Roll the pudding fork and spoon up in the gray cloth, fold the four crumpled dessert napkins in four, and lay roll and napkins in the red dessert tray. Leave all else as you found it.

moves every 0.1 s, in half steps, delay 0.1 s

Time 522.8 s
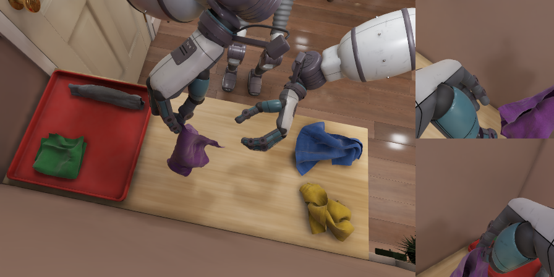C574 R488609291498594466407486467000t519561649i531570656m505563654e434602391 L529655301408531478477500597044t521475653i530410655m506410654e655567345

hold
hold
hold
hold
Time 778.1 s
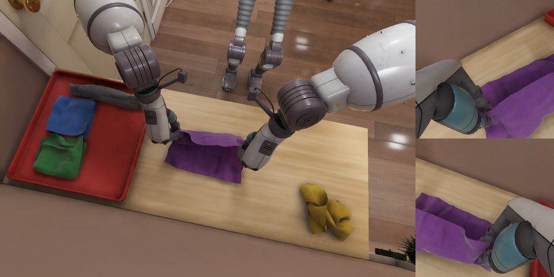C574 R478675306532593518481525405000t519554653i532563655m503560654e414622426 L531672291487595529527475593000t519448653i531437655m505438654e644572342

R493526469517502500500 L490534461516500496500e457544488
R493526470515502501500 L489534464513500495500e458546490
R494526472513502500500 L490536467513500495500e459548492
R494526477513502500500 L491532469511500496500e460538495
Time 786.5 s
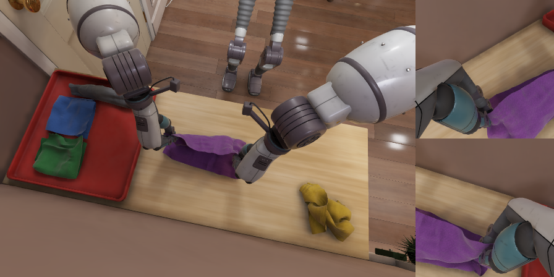C574 R475668302534592520476529407000t519554652i532563655m503560654e416620421 L528667284490593534531471590000t519448653i531437655m505437654e635568341

R508458499488488502500 L513444512486494503500e528442519
R508456499486490503500 L514442514488494502500e523438521
R507456502486490503500 L513442517489496504500e525446521
R505454502488492502500 L511444517489496504500e525452521
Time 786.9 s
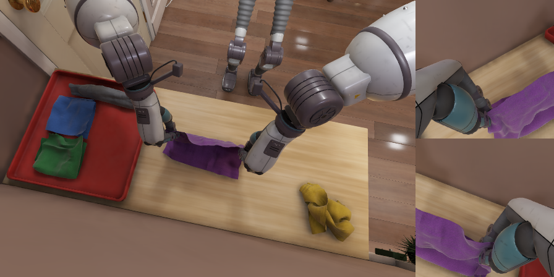C574 R477660302531594514483520403000t519554652i532563655m503560654e415618423 L530656287486596525528480594000t519448653i531437655m505437654e641557345

R504454501490496502500 L511446517489498504500
R506456504490498502500e491480510 L509450520490500502500e531474514
R506456511492498501500 L509452524492500501500e538490512
R506454521492500501500 L509450531492500503500e539488513
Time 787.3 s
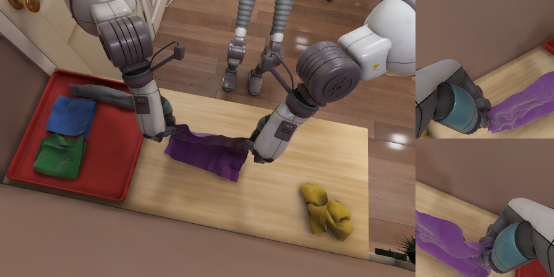C574 R478651302529595507486512402000t519554652i531563655m503560654e413615425 L532645290484597517527488595000t519448653i531437655m505437654e647549349

R509452531492500501500 L509450535492500503500e532476518
R510450539492500501500 L510450539492500503500i497525488e527466522
R510448543492500501500 L510450543494500500500e532480518
R508452546494500500500 L510452543494500502500e538500512
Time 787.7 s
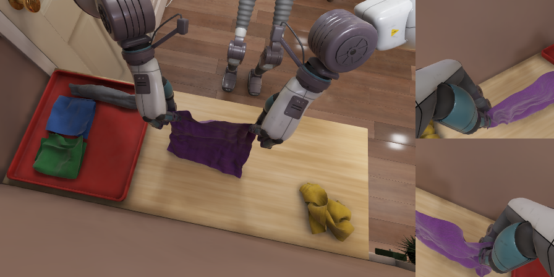C574 R480641308528596502486506401000t519554652i531563655m503560654e410611431 L534635297482598511527494596000t519448653i531437655m505437654e654544352

R508456546494500502500 L508458540494500502500e538500512
R509458541496498501500 L509460535494500502500e527486516
R510462539496498499500 L506464534e519478517
R505470532496500499500 L504470528498502501500e514482514
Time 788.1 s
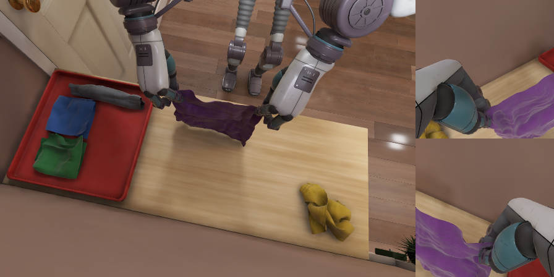C574 R481632317527596498486502401000t519554652i531563655m503560654e407607438 L535626305480598507527499596000t518448653i530437655m505437654e661543355

R504478524 L504478522498500501500
R503488514 L502490512498500501500
hold
hold
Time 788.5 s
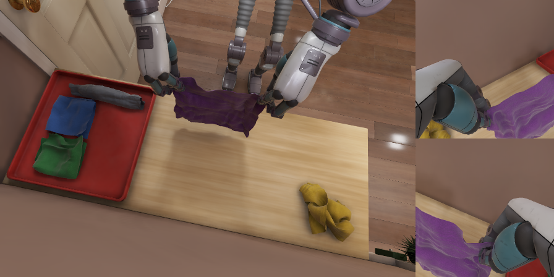C574 R482628322527596496485500401000t519554652i531563655m503560654e406605442 L536622309480598506527500596000t518448653i530437655m505436655e663540358

hold
L500500500
hold
hold
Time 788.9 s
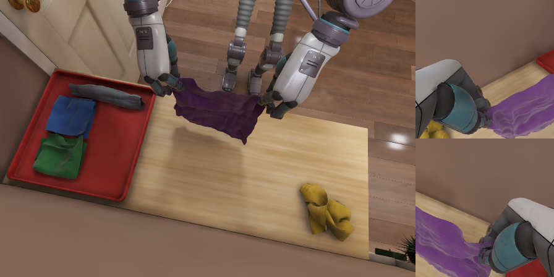C574 R482628321527596496486500401000t519554652i531563655m503560654e406605442 L536622309480598506528500596000t518448653i530437655m505437654e663540358

L501498502
R500500500
hold
hold
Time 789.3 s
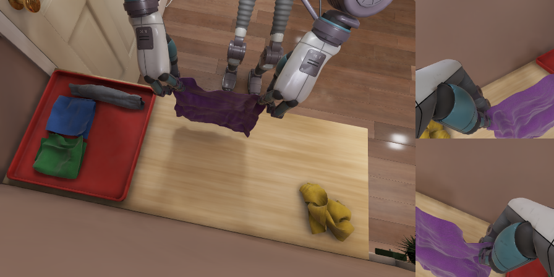C574 R482628321527596496486500401000t519554652i531563655m503560654e406605442 L536622309480598506528500596000t518448653i530437655m505437654e663540358

hold
hold
hold
hold
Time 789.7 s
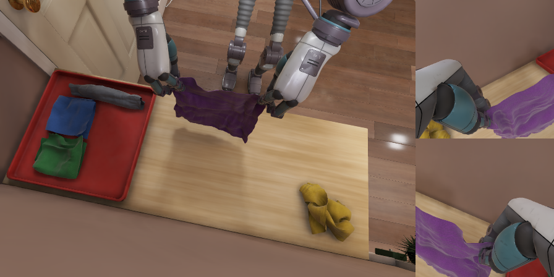C574 R482628322527596496486500401000t519554652i531563655m503560654e406605442 L536622309480598506528500596000t518448653i530437655m505437654e663540358

hold
hold
hold
hold
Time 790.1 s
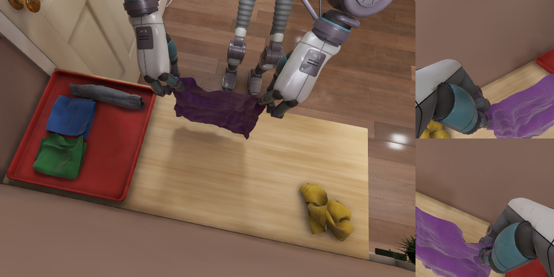C574 R482628322527596496486500401000t519554652i531563655m503560654e406605442 L536622309480598506528500596000t518448653i530437655m505437654e663540358

hold
hold
hold
hold
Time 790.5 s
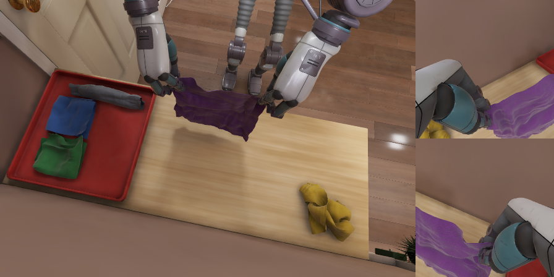C574 R482628322527596496486500401000t519554652i531563655m503560654e406605442 L536622309480598506528500596000t518448653i530437655m505437654e663540358

hold
hold
hold
hold
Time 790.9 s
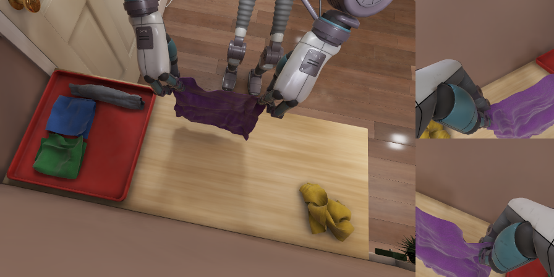C574 R482628322527596496486500401000t519554652i531563655m503560654e406605442 L536622309480598506528500596000t518448653i530437655m505437654e663540358

hold
hold
hold
hold
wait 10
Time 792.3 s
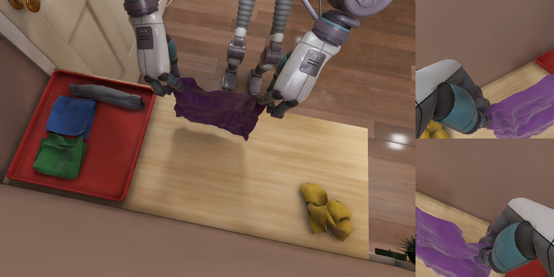C574 R482628322527596496486500401000t519554652i531563655m503560654e406605442 L536622309480598506528500596000t518448653i530437655m505437654e663540358

hold
hold
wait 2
R499510498500502500500 L501510497
R499520498500504500500 L501522496
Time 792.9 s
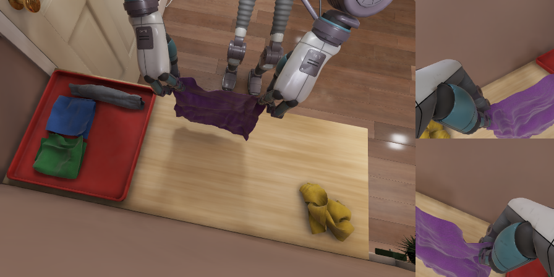C574 R482628322527596496486500401000t519554652i531563655m503560654e406605442 L536622309480598506528500596000t518448653i530437655m505437654e663540358

R501530496500504500500 L500532494
R499530492 L497532492
R498530490500502500500 L498528490e488510491
R498526488 L497526486
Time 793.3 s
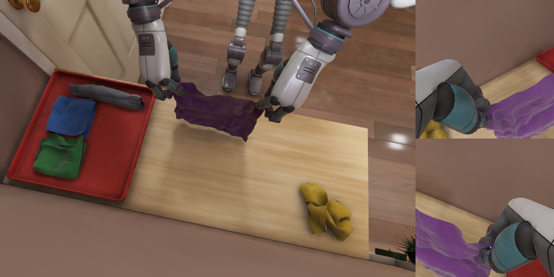C574 R482633321527596496483500401000t519554652i531563655m503560654e406607442 L536627308480598506528500596000t518448653i530437655m505437654e663543356

R496524484 L496524482502500499500
R494524479502500499500 L495524481504500499500
R495524476504500499500 L495522476504500499500
R495524476504500499500 L495524476504500499500
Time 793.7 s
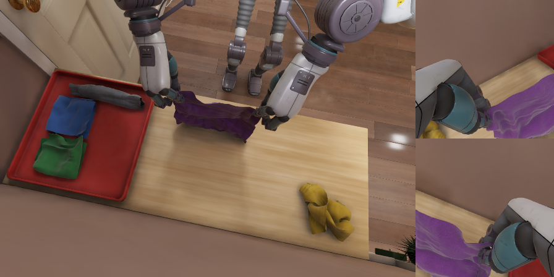C574 R481638318527596496483501402000t519554652i531563655m503560654e407609440 L535632305481598507528498596000t518448653i530437655m505437654e660545354

R494524477504500501500 L495526476504500499500
R494526477504500501500 L493526475504500499500
R495526474506500500500 L492528473506500498500e483514489
R494528472506500498500 L493530470506500498500e479514489
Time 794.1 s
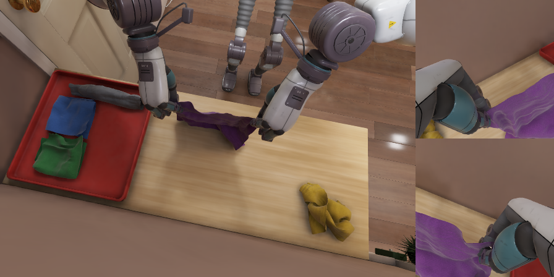C574 R480643313528596500483505402000t519554652i531563655m503560654e409611436 L534637300482598510528495596000t518448653i530437655m505437654e658549351

R494528472506500498500 L493528469506500498500
R494530472506500500500 L493528469506500500500
R494528472506500500500 L493530469506500500500
R493528470506500500500e512506474 L494530466506498498500
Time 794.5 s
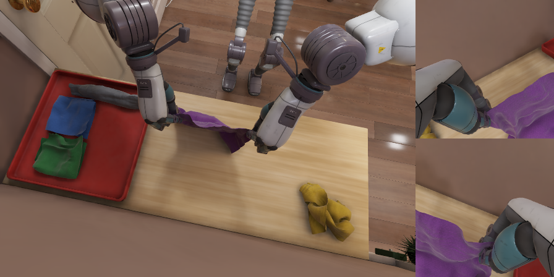C574 R479649307529596504483509402000t519554652i531563655m503560654e411614430 L533643294483597515528490595000t518448653i530437655m505436655e653553349

R493528470506500500500e512504474 L492530467506498498500
R491528469506500500500 L490530467506500498500
R493528470506502498500 L492532467506500500500
R493528470506502498500 L494530466506500500500
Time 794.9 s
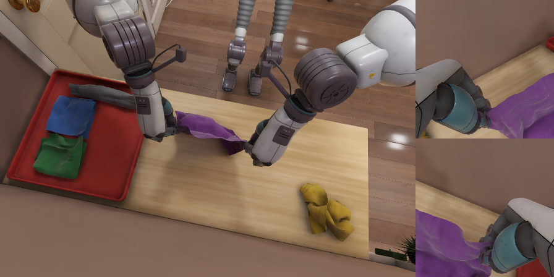C574 R478654302529595509483514402000t519554652i532563655m503560654e414615425 L531649288484597519527485595000t518448653i530437655m505436655e649559346

R495526470506500500500 L494528466506500498500e474526488
R493526469506500500500 L492528467506500498500e465524487
R492526467506500500500 L489530464508500497500e466526489
R489530466508500499500 L490532461508500497500
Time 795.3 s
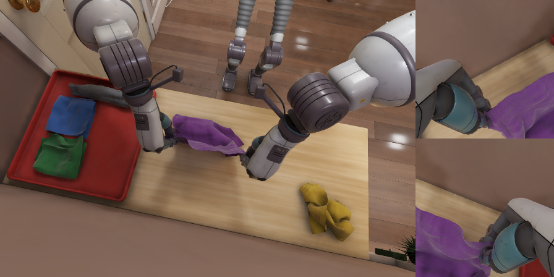C574 R477660296531594513483519403000t519554652i532563655m503560654e417618419 L530655281486596524527481594000t518447653i530437655m505436655e644564343

R493526462508500499500 L489528459506500498500
R491528465508500499500 L492532460506500498500
R494526466506500500500 L491530463506500500500
R493526469506500500500 L491528465506500500500
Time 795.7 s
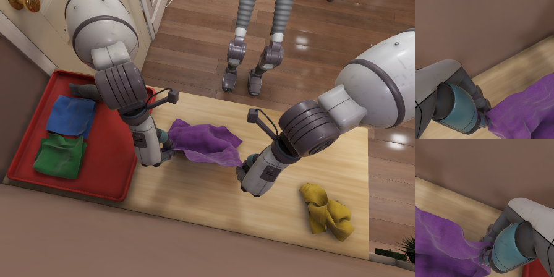C574 R475665289532593519483525405000t519554652i532563655m503560654e422620412 L528662273487595529527475593000t518447653i530437655m505436655e637572341

R493522470506500500500 L493526469506500498500
R494520472 L492522471506500498500
R494516479504500499500 L495518474504498499500
R496512484 L496514482
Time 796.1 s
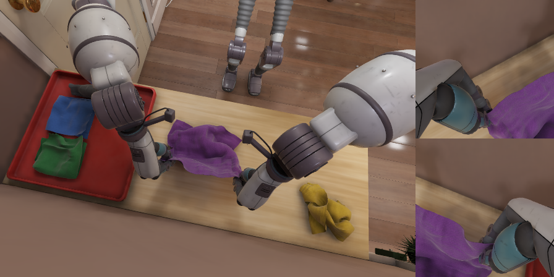C574 R473670283532592523484529406000t519554652i532563655m503560654e426621405 L527667267488593534527470592000t518447653i530437655m505436655e630580339

R499506492 L498506490500500500500
R499502498501502502500
hold
R500498500
